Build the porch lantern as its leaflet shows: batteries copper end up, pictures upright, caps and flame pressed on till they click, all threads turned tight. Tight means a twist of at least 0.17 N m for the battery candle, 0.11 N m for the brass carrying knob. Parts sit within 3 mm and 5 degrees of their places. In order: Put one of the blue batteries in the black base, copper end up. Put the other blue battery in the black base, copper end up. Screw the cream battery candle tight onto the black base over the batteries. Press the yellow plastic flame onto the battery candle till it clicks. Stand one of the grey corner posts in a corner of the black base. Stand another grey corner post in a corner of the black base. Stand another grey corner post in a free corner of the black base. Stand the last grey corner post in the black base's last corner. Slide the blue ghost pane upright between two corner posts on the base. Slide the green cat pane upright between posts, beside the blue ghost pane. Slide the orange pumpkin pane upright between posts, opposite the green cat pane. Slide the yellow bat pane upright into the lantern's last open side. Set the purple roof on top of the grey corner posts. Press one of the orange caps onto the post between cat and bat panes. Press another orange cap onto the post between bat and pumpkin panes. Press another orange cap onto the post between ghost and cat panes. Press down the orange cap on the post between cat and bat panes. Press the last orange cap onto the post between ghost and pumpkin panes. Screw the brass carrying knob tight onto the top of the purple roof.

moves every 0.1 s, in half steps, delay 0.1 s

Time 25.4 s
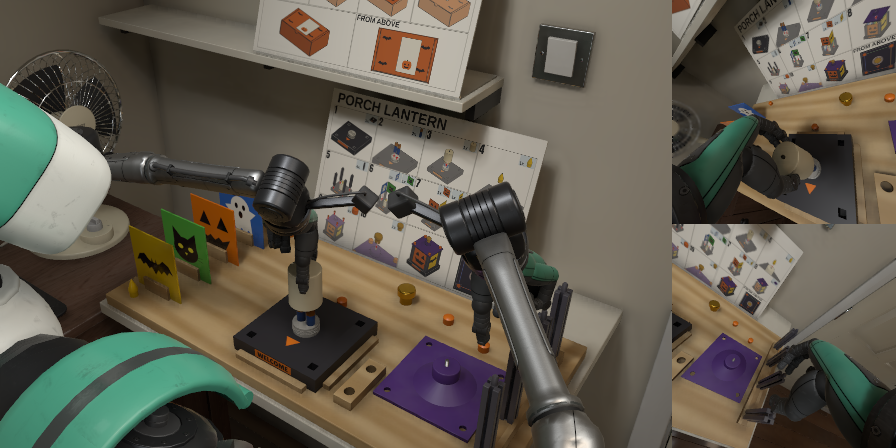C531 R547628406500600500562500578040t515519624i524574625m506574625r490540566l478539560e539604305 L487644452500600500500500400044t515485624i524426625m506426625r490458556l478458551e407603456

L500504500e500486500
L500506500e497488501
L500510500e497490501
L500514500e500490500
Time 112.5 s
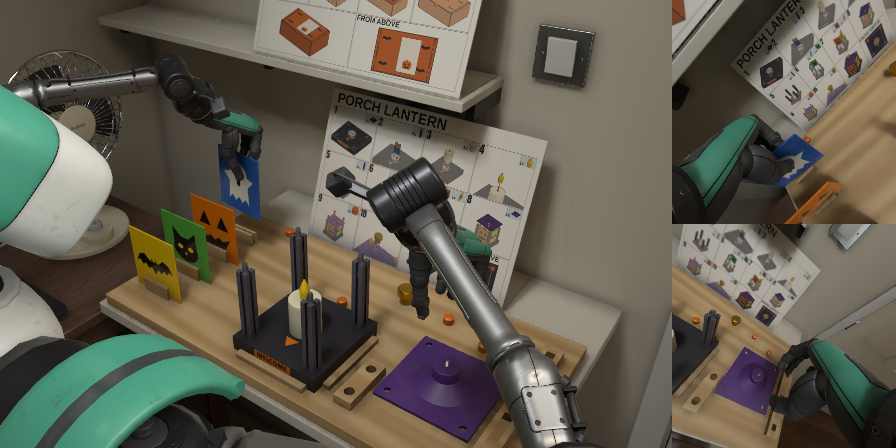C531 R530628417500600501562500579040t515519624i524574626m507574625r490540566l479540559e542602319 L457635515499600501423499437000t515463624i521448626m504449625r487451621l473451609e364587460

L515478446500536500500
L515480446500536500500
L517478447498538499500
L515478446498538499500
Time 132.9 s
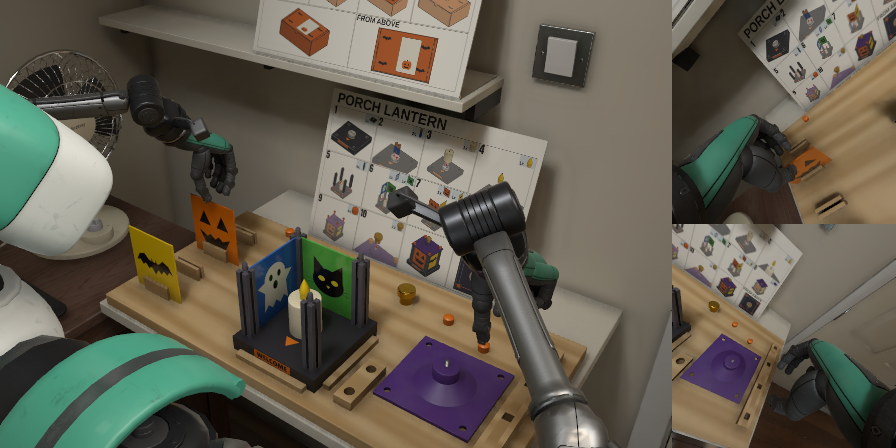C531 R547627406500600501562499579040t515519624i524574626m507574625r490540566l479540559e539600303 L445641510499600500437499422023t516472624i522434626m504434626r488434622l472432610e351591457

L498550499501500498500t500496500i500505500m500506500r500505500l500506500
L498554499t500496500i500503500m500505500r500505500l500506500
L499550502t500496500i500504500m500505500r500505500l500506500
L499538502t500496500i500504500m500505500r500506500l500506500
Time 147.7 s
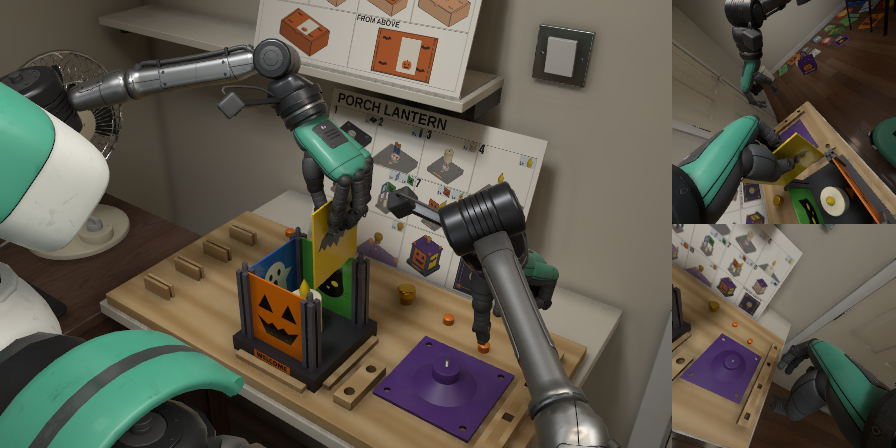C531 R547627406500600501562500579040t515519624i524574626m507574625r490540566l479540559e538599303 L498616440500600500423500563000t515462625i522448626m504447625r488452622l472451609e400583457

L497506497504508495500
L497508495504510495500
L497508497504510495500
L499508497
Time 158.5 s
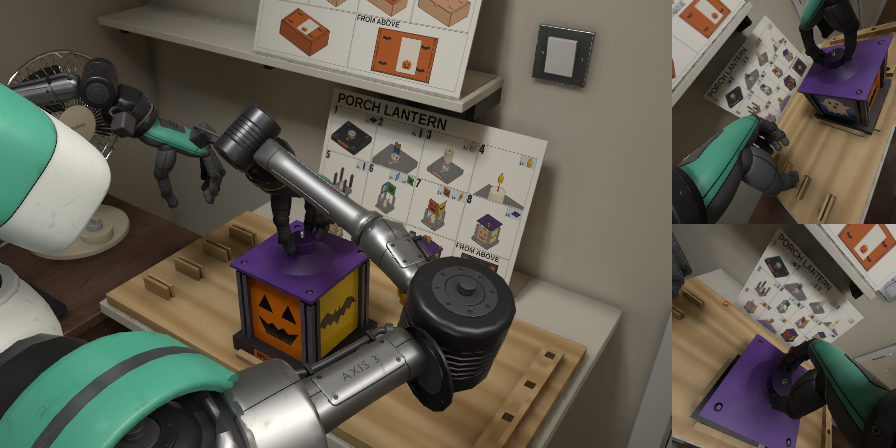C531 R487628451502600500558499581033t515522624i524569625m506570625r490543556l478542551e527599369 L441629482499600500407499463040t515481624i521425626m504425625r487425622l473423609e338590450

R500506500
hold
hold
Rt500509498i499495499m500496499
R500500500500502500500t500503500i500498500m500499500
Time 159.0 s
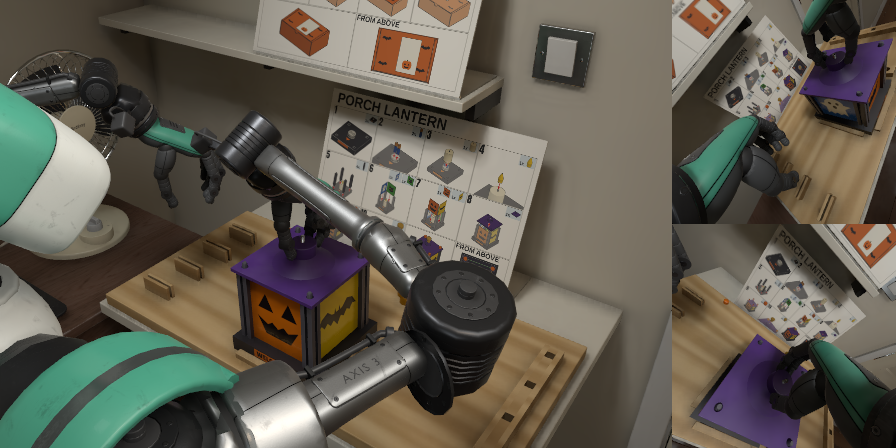C531 R487630451502600500558499581033t515522624i524569625m506570625r490543556l478542551e527600369 L441629481499600500407499463040t515481624i521425626m504425625r487425622l473423609e338590450

Rt500499500i500501500m500501500
Rt500499500i500501500m500501500
R500498500t500499500i500502500m500502500
R500494500t500498500i500503500m500503500
R501474498t500495500i500507500m500506500r500499501l500499501
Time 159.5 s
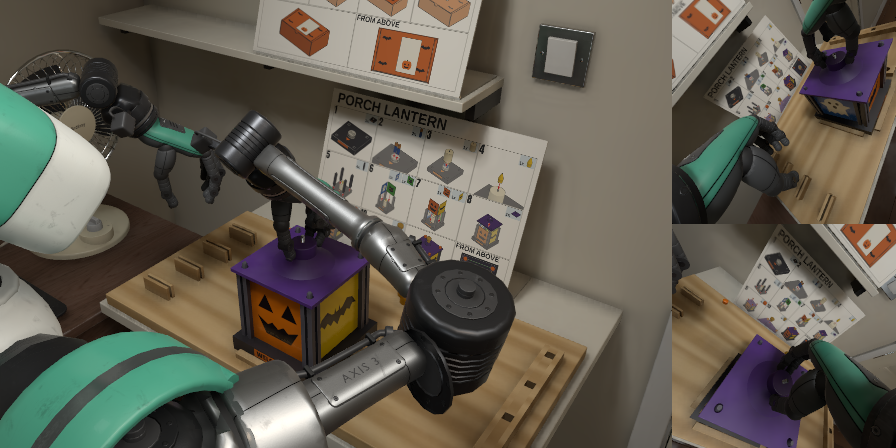C531 R487630452502600499559499581037t515520624i524571626m506572625r490543556l478542551e527600369 L441629481499600500407499463040t515481624i521425626m504425625r487425622l473423609e338590450

R501452498t500493500i500508500m500508500r500499502l500500503
R500424500t500495500r500498506l500499504
R508414502r500499504l501497504
R537448508r500499507l501498505
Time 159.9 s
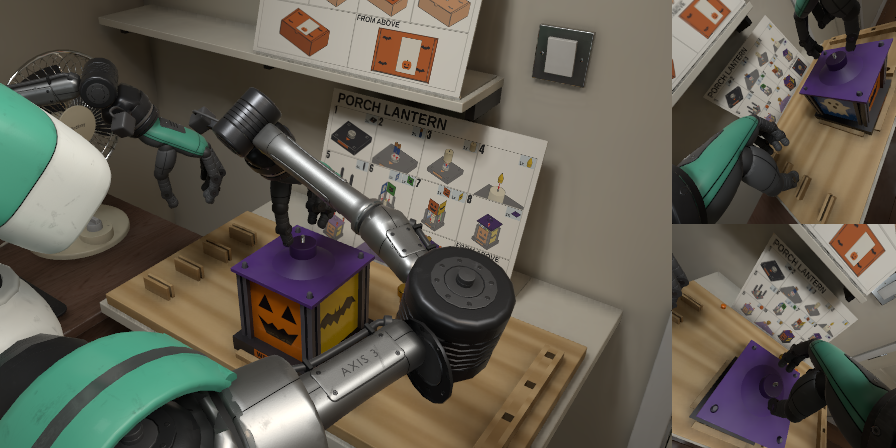C531 R487620451502600500559499581051t515514625i524579626m506580625r490542558l478541554e526595370 L441629481499600500407499463040t515481624i521425626m504425625r487425622l473423609e338590450

R571500514r500499505
R589540518499500502500r500499503
R589558518r500500502l500500501 L503500499
R585564516502500501500r500500501l500500501
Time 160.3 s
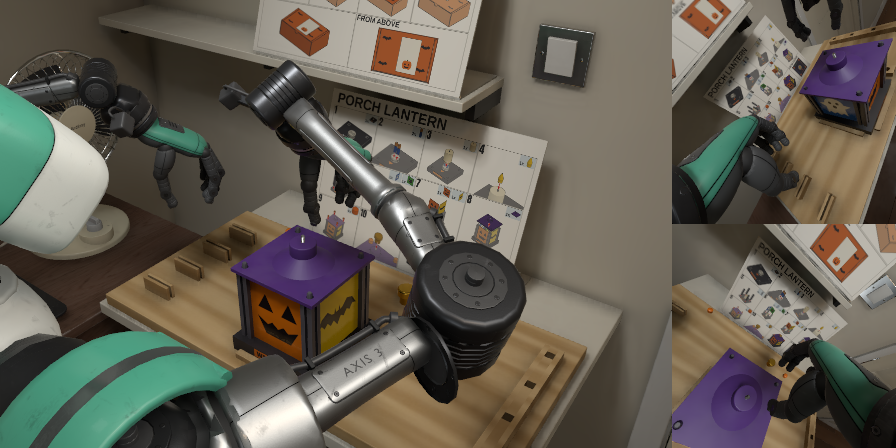C531 R499617454501600499559500581052t515513624i524580626m506580625r490540565l479539558e529594366 L441629481499600500407499463040t515481624i521425626m504425625r487425622l473423609e338590450

R583564516
R583562516502500501500
R583562518
R584564518502500501500
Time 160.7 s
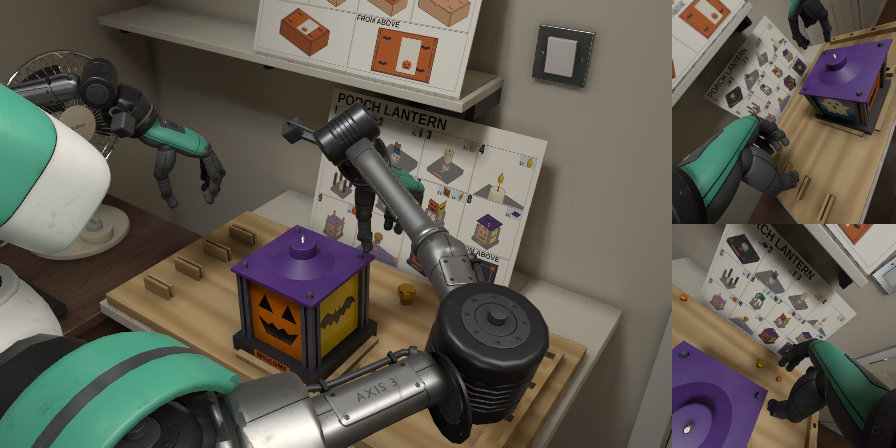C531 R517631458500600499559500581052t515513624i524580626m506580625r490540566l478539559e533601360 L441629481499600500407499463040t515481624i521425626m504425625r487425622l473423609e338590450

R583566516
R581566515
R577568516502500501500
R557580512
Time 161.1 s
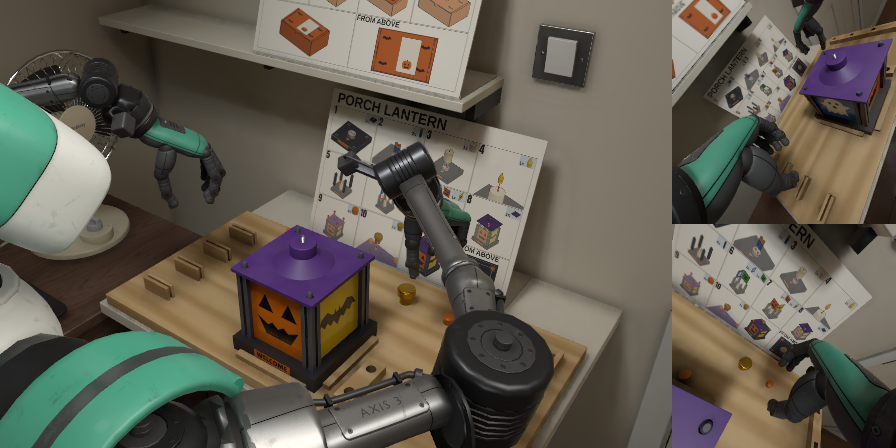C531 R535644462500600500559500581052t515513624i524580626m506580625r490540566l478539559e534606358 L441629481499600500407499463040t515481624i521425626m504425625r487425622l473423609e338590450

R536590507
R516580503
R504560501
R497532501
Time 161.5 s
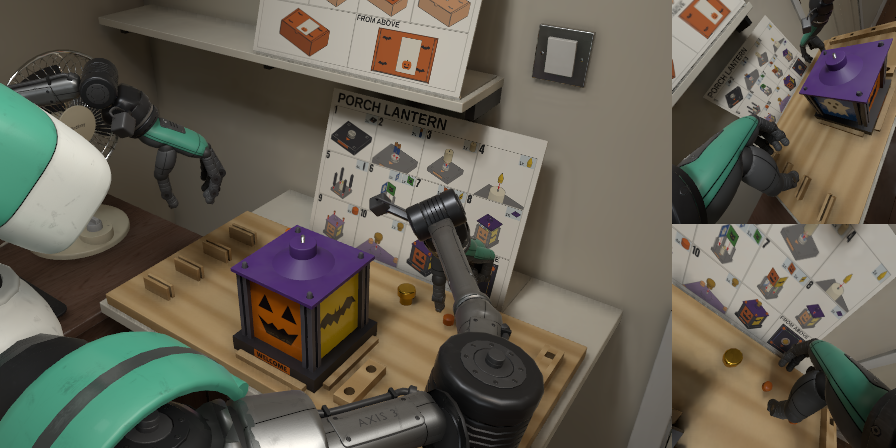C531 R544660464499600500559501581052t515513624i524580626m506580625r490540566l478539559e532613358 L441629481499600500407499463040t515481624i521425626m504425625r487425622l473423609e338590450

R498510499
hold
hold
R500506500t500503500i500497500m500497500
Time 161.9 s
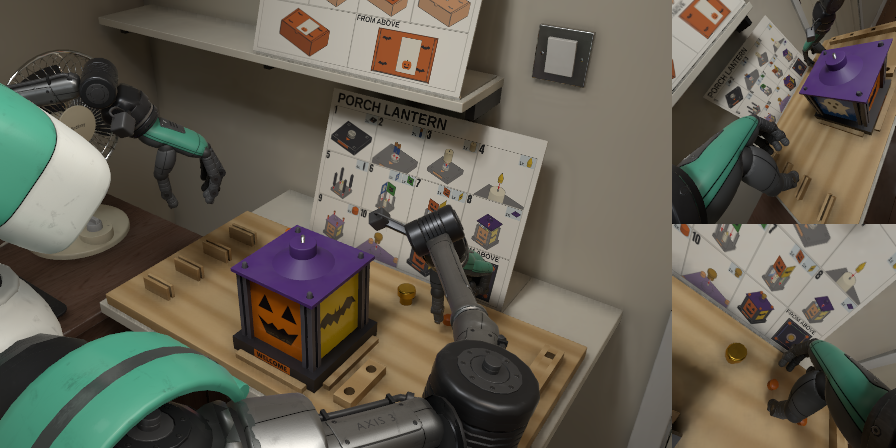C531 R544666464499600500559500581052t515513624i524580626m506580625r490540566l478539559e532614358 L441629481499600500407499463040t515481624i521425626m504425625r487425622l473423609e338590450

R500512500t500509500i500491500m500491500
R500514500t500512500i500488500m500488500
R501512498t500512500i500487500m500488500
R501512498t500511500i500487500m500487500
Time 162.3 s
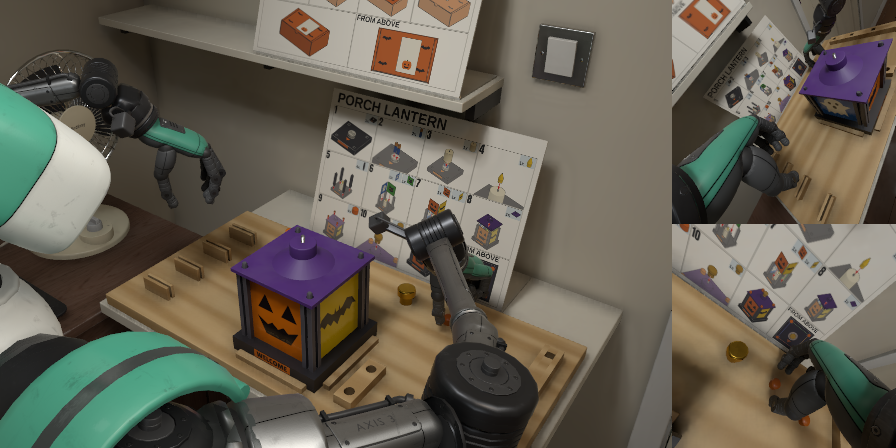C531 R544668464499600501559500581037t515520625i524572626m506572626r490540566l478539559e532615358 L441629481499600500407499463040t515481624i521425626m504425625r487425622l473423609e338590450

R501512498t500511500i500494500m500489500
R500512500t500507500i500494500m500494500
R500510500t500504500m500497500
R498508499t500502499i500497499m500498499
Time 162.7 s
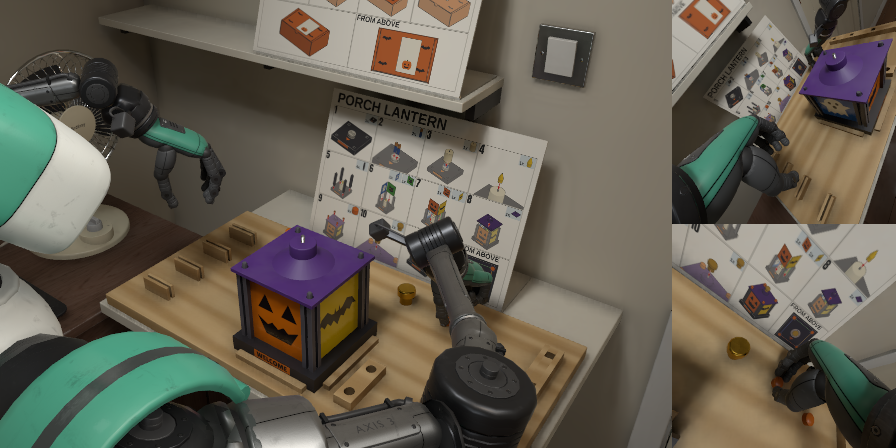C531 R544671464499600501559500581013t515532625i524561626m506559626r490540566l478539559e532616358 L441629481499600500407499463040t515481624i521425626m504425625r487425622l473423609e338590450

Rt501507497i499497498m500496498r500500498l501500499
R500504500500500500500t501511496i499495498m500495497r500500497l501500497
hold
Rt501511497r500500497l501500497
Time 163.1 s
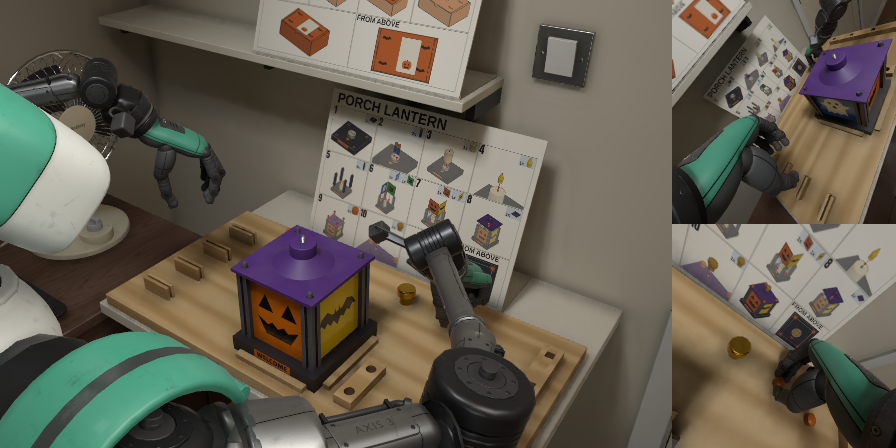C531 R544671464499600501559500581011t515533624i524559625m506558625r490540564l479539558e531616358 L441629481499600500407499463040t515481624i521425626m504425625r487425622l473423609e338590450

Rr500500497
Rl500500498
Rr500500497l500500498
hold
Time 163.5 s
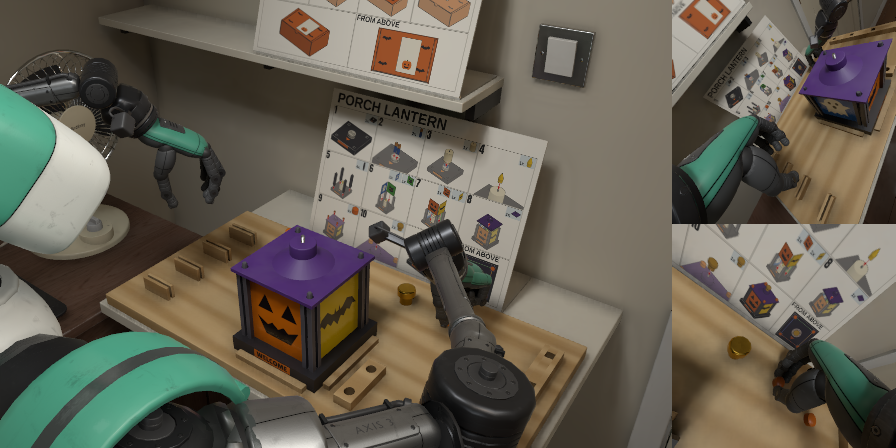C531 R544671464499600501559500581010t515533624i524559625m506558625r490540561l479539555e531617358 L441629481499600500407499463040t515481624i521425626m504425625r487425622l473423609e338590450

R498498499m500496499r500501497l500501498
R498480499
R494456498
R482426496m500495498r499501498l500501499
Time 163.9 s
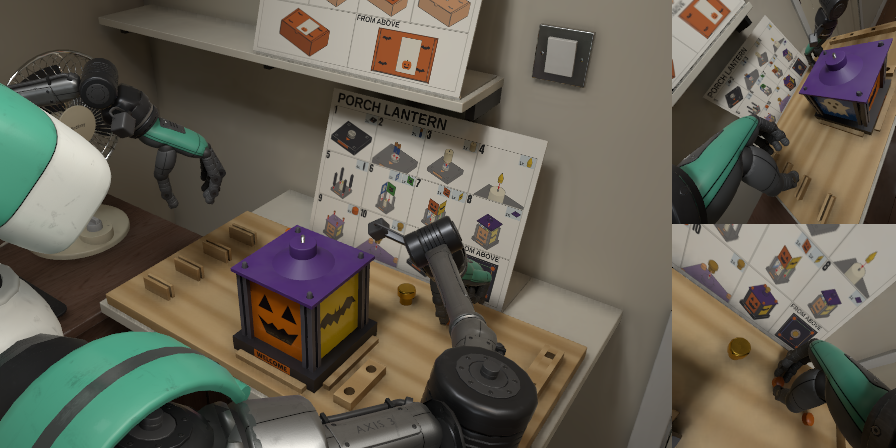C531 R544669464499600501559500581010t515534624i524559625m506558625r491541558l479540552e532616358 L441629481499600500407499463040t515481624i521425626m504425625r487425622l473423609e338590450

R469410492
R456406488e508474494
R443412486i498494498r500502499l500501499
R434420483
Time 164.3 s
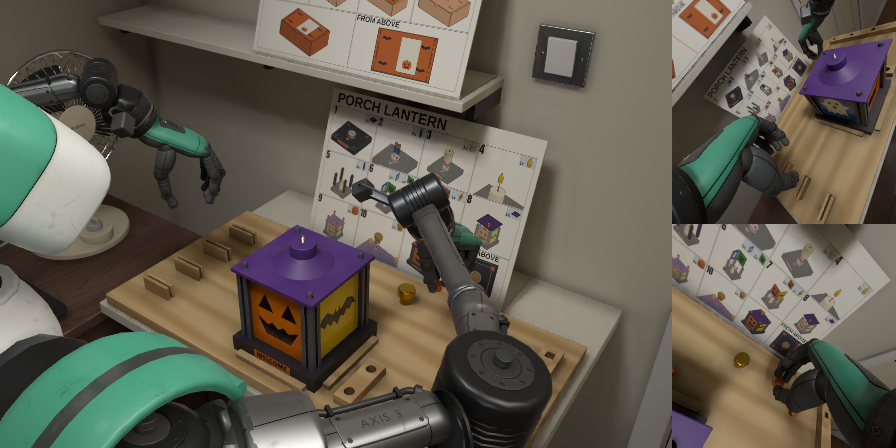C531 R536651462500600501559499581010t515534624i524559625m506558625r490542556l478541552e534610357 L441629481499600500407499463040t515481624i521425626m504425625r487425622l473423609e338590450

R426424483
R422428482
R420428481
R420432481
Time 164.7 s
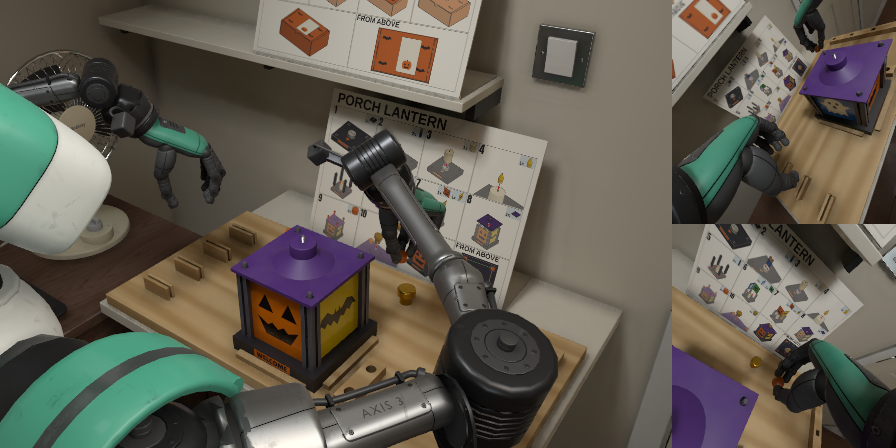C531 R521635458500600501559499581010t515534624i523559625m506558625r490543556l478542551e534605357 L441629481499600500407499463040t515481624i521425626m504425625r487425622l473423609e338590450

R424444480
R447484488
R475522494
R494530498
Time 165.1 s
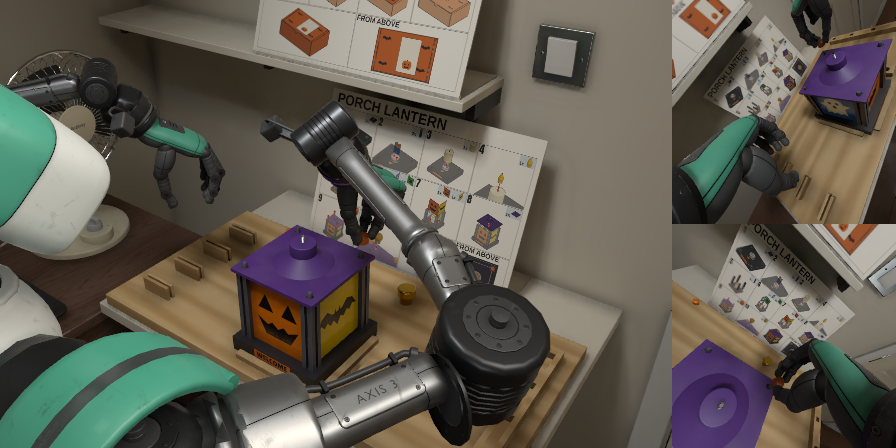C531 R508627455500600501559499581010t515534624i523559625m506558625r490543556l478542551e533600360 L441629481499600500407499463040t515481624i521425626m504425625r487425622l473423609e338590450

R500512500
hold
hold
hold
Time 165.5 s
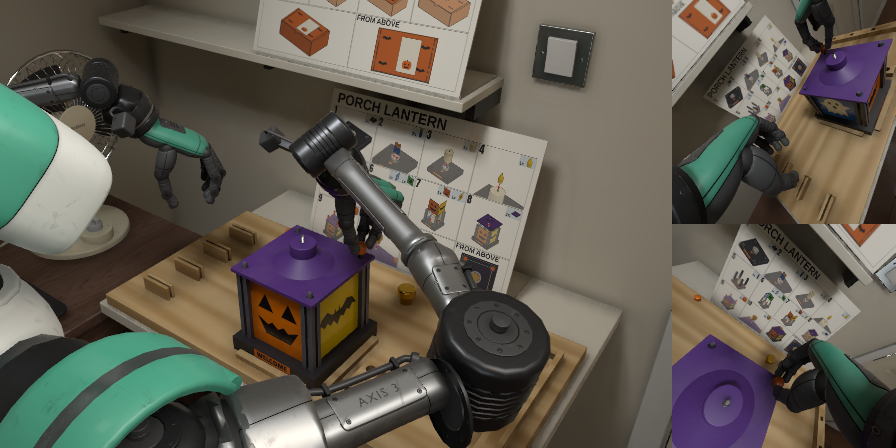C531 R508631454500600501559500581010t515534624i523559625m506558625r490543556l478542551e533602360 L441629481499600500407499463040t515481624i521425626m504425625r487425622l473423609e338590450

R502500501
R504502501
R503504499
R501506498
R500508500
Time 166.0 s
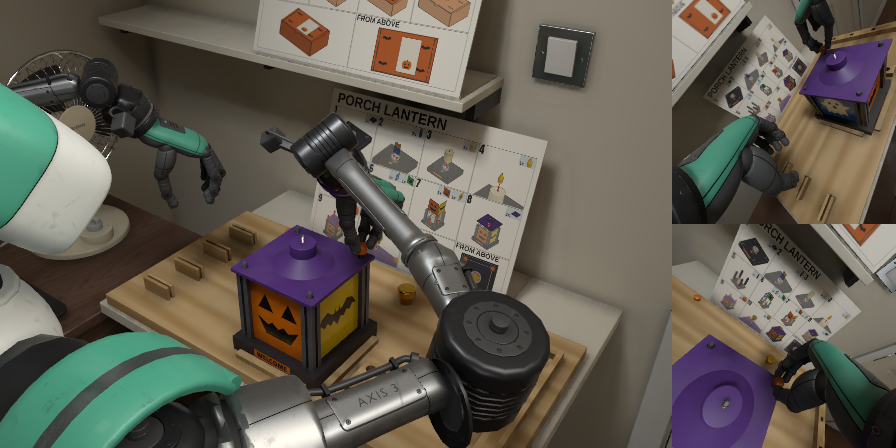C531 R508631455500600501559500581010t515534624i523559625m506558625r490543556l478542551e533602360 L441629481499600500407499463040t515481624i521425626m504425625r487425622l473423609e338590450

R500510500
R500510500
hold
hold
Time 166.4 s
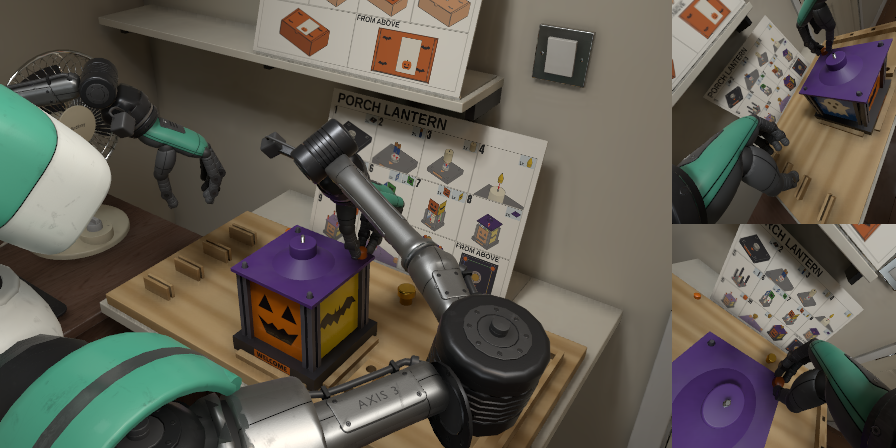C531 R508633455500600501559500581010t515533624i523559625m506558625r490543556l478542551e533603360 L441629481499600500407499463040t515481624i521425626m504425625r487425622l473423609e338590450

Rt501508498i500496499m500496498
Rt500503499i500499499m500499499
Rt500499500i500501500m500501500
Rt500499500i499501500m500501500
Rt500498500i499502500m500502500
Rt500498500i500503500m500503500
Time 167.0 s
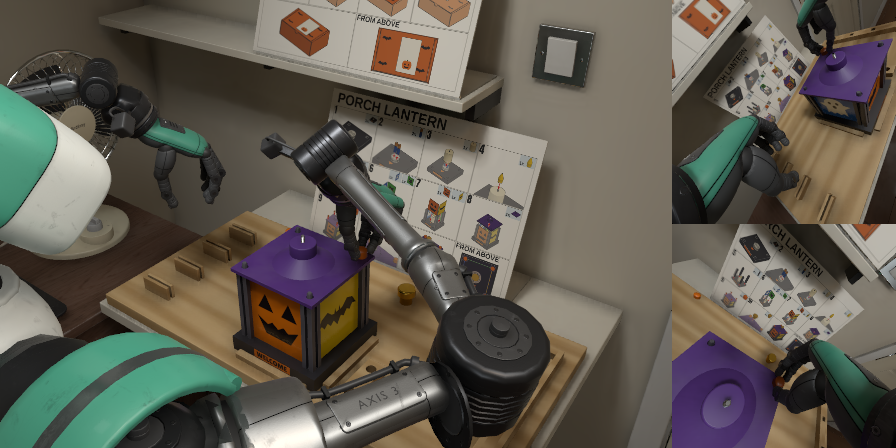C531 R508633455500600501559500581013t515532624i523561626m506559625r490543556l478542551e533603360 L441629481499600500407499463040t515481624i521425626m504425625r487425622l473423609e338590450

R498492499t500496500i500504500m500505500
R496484499t500497500i500504500m500505500r500499501l500499501
R498484499t500499500r500499502
Rr500498506l501498505
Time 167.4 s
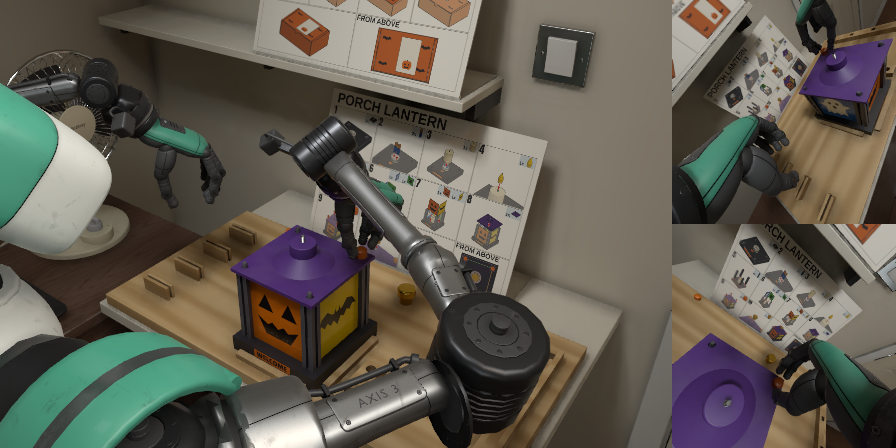C531 R508631454500600501559500581022t515528624i523565625m506565625r490543556l478541551e533602360 L441629481499600500407499463040t515481624i521425626m504425625r487425622l473423609e338590450

R500498500r500499504l501499503
Rr500497504l501499506
Rt500502500i500497500m500498500r500499506l500499505
Rt500504500i500495500m500496500
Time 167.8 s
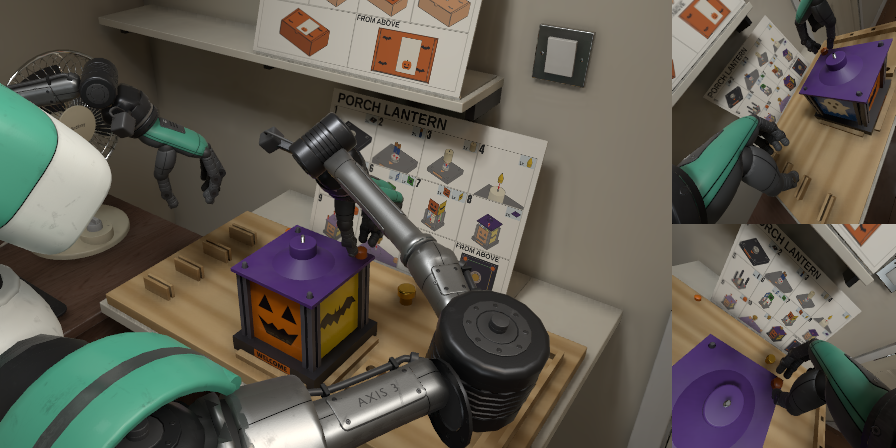C531 R508631455500600501559500581022t515529624i523566625m506566625r490540562l479540557e533602360 L441629481499600500407499463040t515481624i521425626m504425625r487425622l473423609e338590450

R500500500t500504500m500496500r500501503
Rt500504500i500495500m500495500
Rt500504500i500495500m500495500
Rt500504500i500495500m500495500
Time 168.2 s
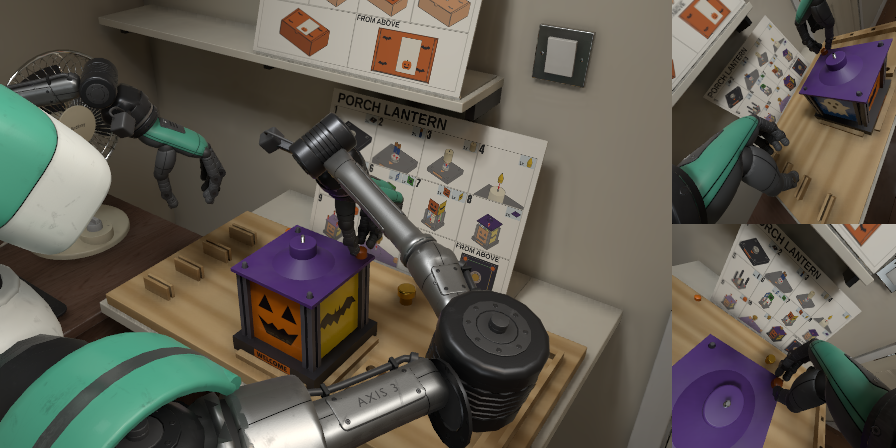C531 R508631455500600501559500581012t515533624i523560626m506560625r490540566l478539560e533602360 L441629481499600500407499463040t515481624i521425626m504425625r487425622l473423609e338590450

R500502500t500504500i500494500m500495500
R501506498t500504500i500494500m500498500
R501510498t500500499
R500514500t501506498i500498498m500496498r500500499l501500499
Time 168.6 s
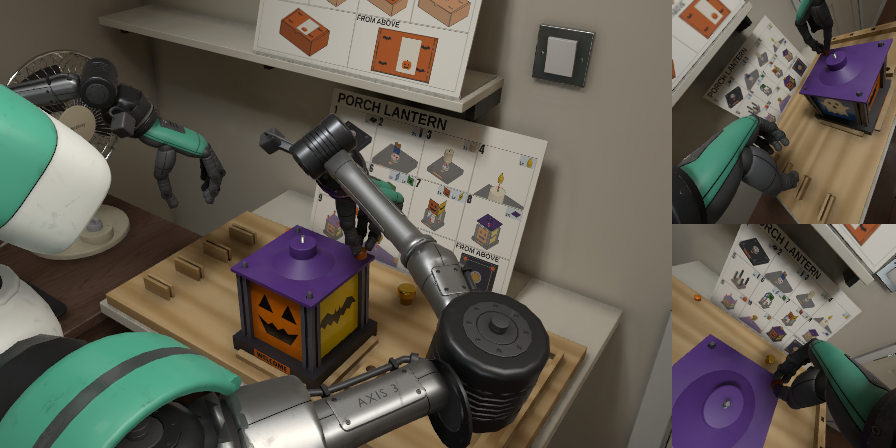C531 R508631455500600501559499581005t515536625i524554626m507557626r490540566l478539560e533602360 L441629481499600500407499463040t515481624i521425626m504425625r487425622l473423609e338590450

R500520500t501507498i499498498r500500497l501500498
R500522500l501500497
R501526498r500500497
Rt500506498r500501498l500501498
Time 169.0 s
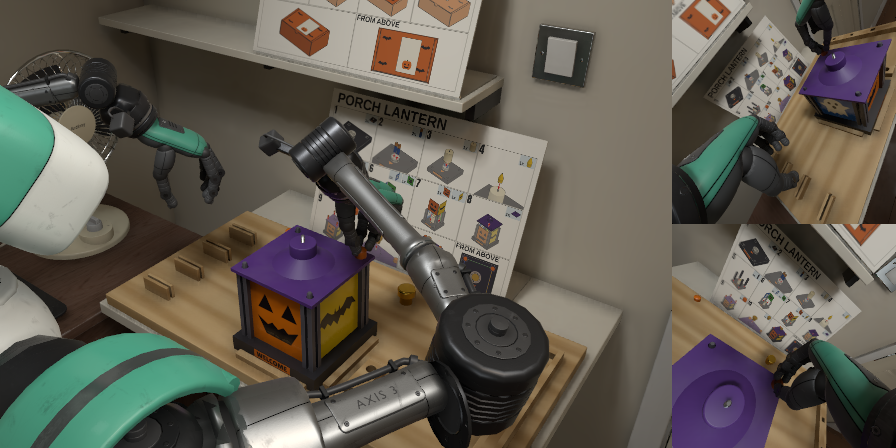C531 R508632455500600502559498581004t515537624i523554625m507558625r490540563l479539557e533602360 L441629481499600500407499463040t515481624i521425626m504425625r487425622l473423609e338590450

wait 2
R500516500t500503499i500498499m500498499
R500508500t500500501i500501500m500500501r500499500l500499501
R500504500t500499500m500501500
R501500498t500498500i500502500m500502500
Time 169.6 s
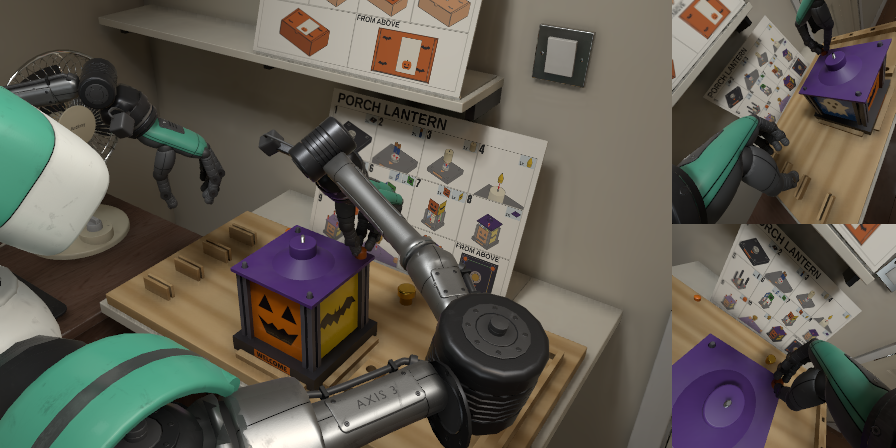C531 R508632455500600502559499581005t515537624i524555625m507558625r490541562l479540556e533602360 L441629481499600500407499463040t515481624i521425626m504425625r487425622l473423609e338590450

Rt500497500i500502500m500503500
R500502500t500496500i500503500m500504500
R500508500t500494500i500509500m500505500r500500502l500500501
R500514500i500510500l500500502
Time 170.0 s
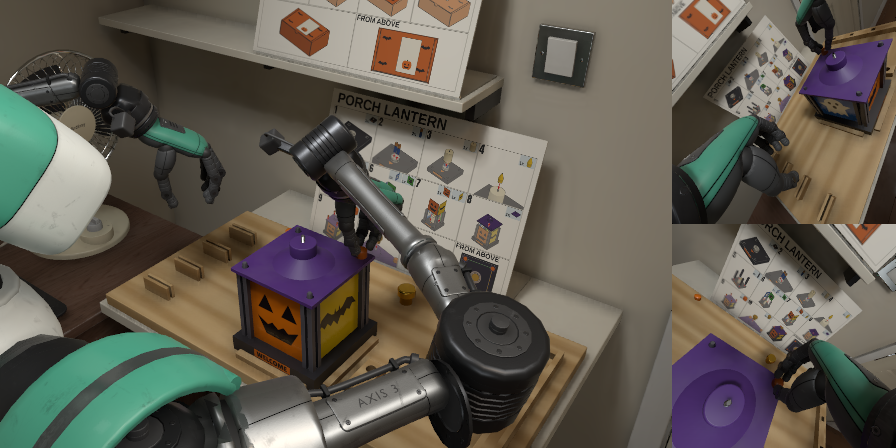C531 R508632455500600501559500581010t515534624i524557625m507561625r490540562l479539557e533602360 L441629481499600500407499463040t515481624i521425626m504425625r487425622l473423609e338590450

R500512500i500508500r500500502
R500504500i500501500r500500502l501500502
Rt500500501
hold
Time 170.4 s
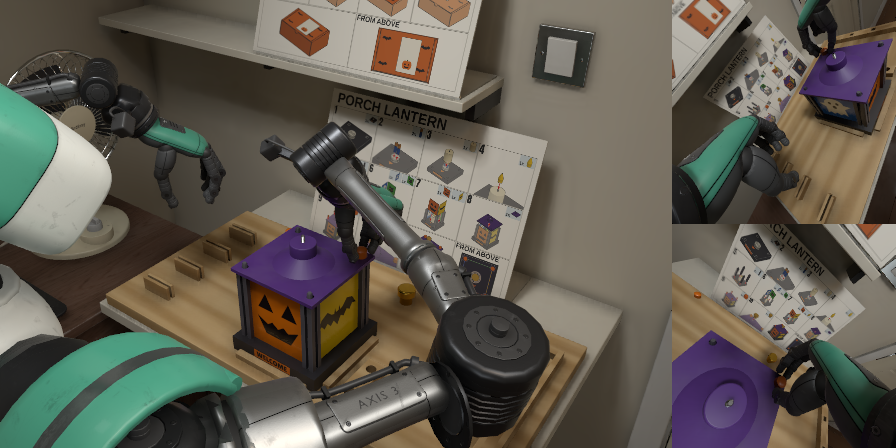C531 R508634455500600501559500581021t515529624i524567625m507564625r490540564l479539559e533603360 L441629481499600500407499463040t515481624i521425626m504425625r487425622l473423609e338590450

Rt500502500i500499500m500497500r500500501
Rt500505500i500496500m500495500
Rt500505500m500495500
Rt500504500i500496500m500495500
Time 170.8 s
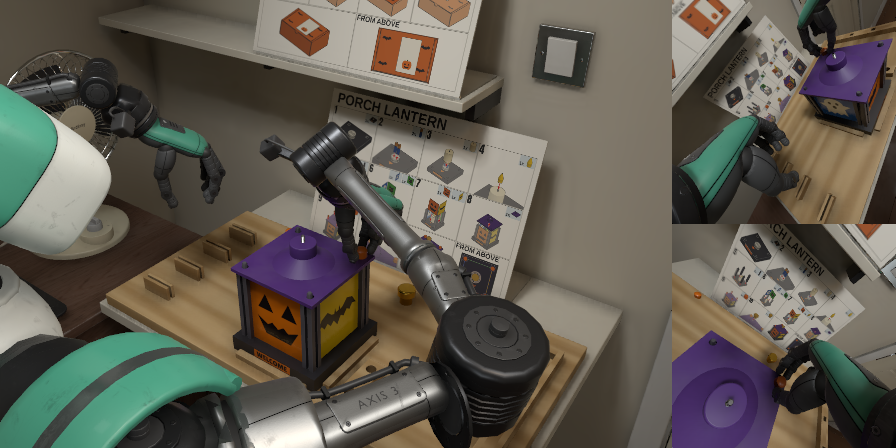C531 R508634455500600501559500581017t515531624i524564625m507562625r491540566l479539559e533603360 L441629481499600500407499463040t515481624i521425626m504425625r487425622l473423609e338590450

Rt500499500i500496501m499500500
Ri500496500
Ri500494500
R500498500t501505499i500498499m500497499
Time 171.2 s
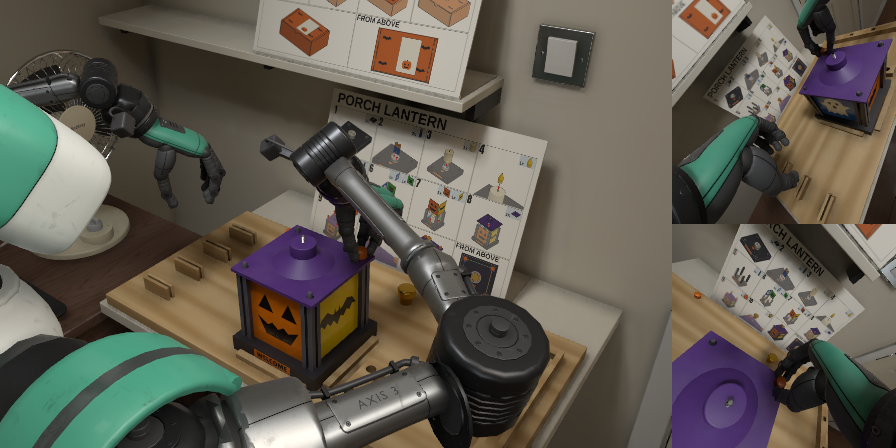C531 R508634455500600501559500581014t515532625i524560626m506561626r491540566l479539560e533603360 L441629481499600500407499463040t515481624i521425626m504425625r487425622l473423609e338590450

R500496500t501510497i499497498m500495498r499501498l500500499
R501494498i499498499r500500497l500500497
R501492498i499496499r500500497
Rt501509498i499495499r500500497l501500497
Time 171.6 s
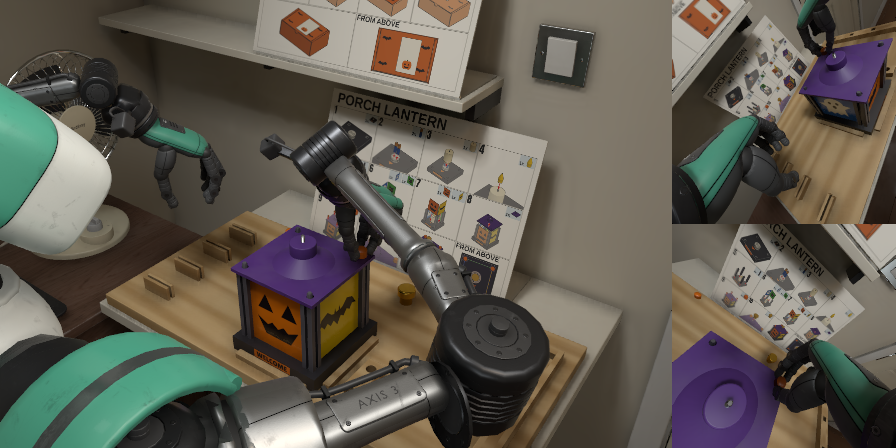C531 R508634455500600501559500581011t515533624i524558625m506559625r490540565l479539559e533603360 L441629481499600500407499463040t515481624i521425626m504425625r487425622l473423609e338590450

Rt501510497i499494498m500495498r500500497
Rr500500497l501501498
Rr500500497l500500498
R500498500i499495498l500500498
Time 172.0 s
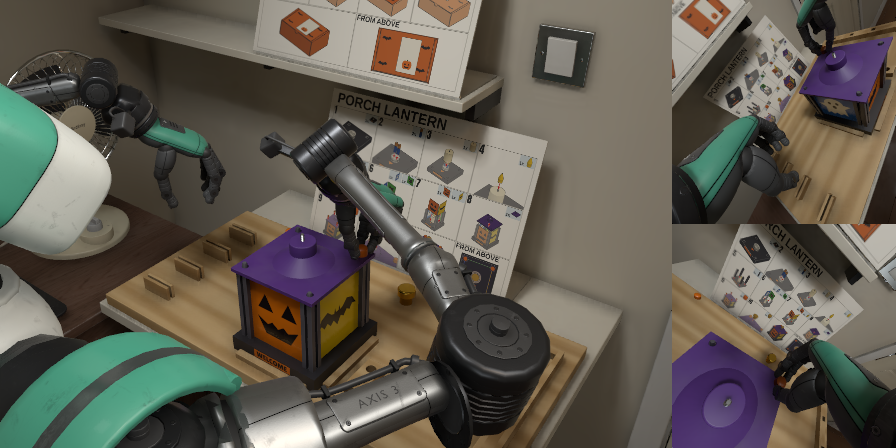C531 R508633455500600501559500581010t515533624i524558626m506559625r490540560l479540555e533602360 L441629481499600500407499463040t515481624i521425626m504425625r487425622l473423609e338590450

R498490499r500501497l500500498
R498482499
R500484500
Rt500511497r499501499l500501499
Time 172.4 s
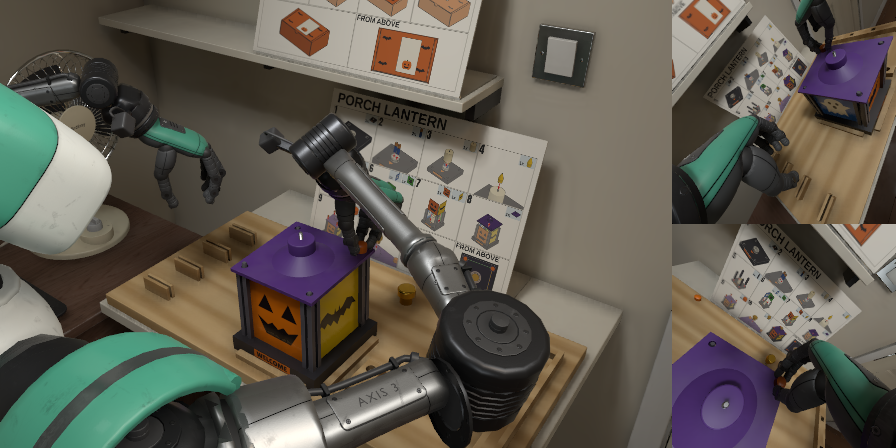C531 R508631455500600501559500581010t515533624i524558625m506559625r491541557l479540552e533602360 L441629481499600500407499463040t515481624i521425626m504425625r487425622l473423609e338590450

Rt500512496i499494498m500494498
Rt501514496r499501499
Rt501515496i498493498r500502499l500501499
Rm500494497
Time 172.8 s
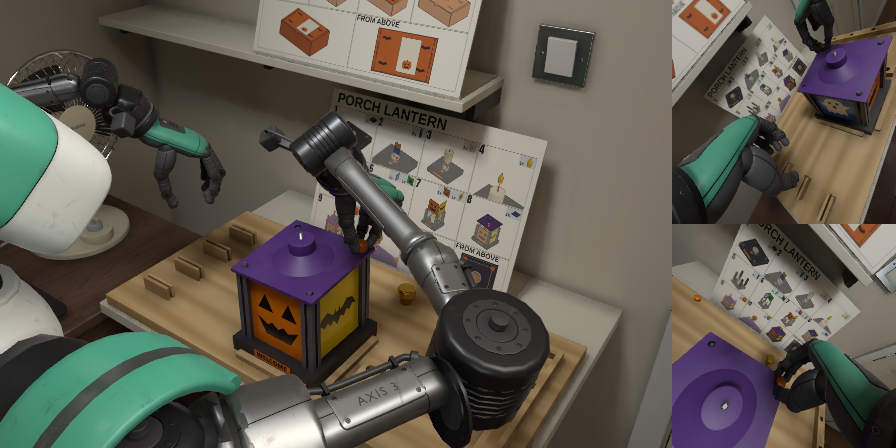C531 R508630455500600501559500581010t515534624i524558625m506559625r490542556l478541552e533601360 L441629481499600500407499463040t515481624i521425626m504425625r487425622l473423609e338590450

Rm499493497
R500504500
R502508501
R503510499
